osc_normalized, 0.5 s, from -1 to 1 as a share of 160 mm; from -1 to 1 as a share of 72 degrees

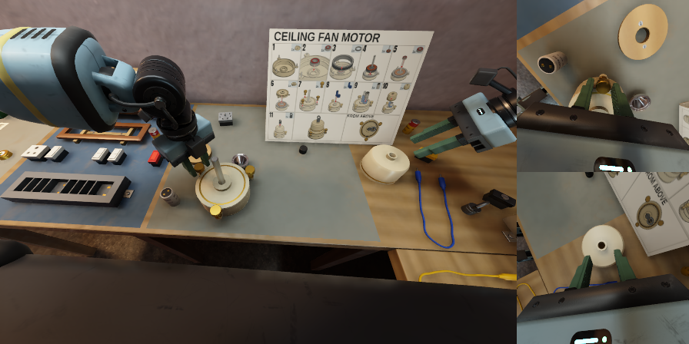R 521 -371 933, 12 49 -86, 97 -24 0, 40. L 455 174 888, 0 1 -100, 82 -58 0, 32. Base. Camera 203 5 1244, 57 4 -82, 6 -100 0

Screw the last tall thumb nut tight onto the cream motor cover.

[0.000, 0.000, 0.000, 0.000, 0.000, 0.000, 0.26, 0.002, -0.001, 0.000, 0.001, -0.007, 0.825, 0.41, 0.000, 0.000, 0.000]
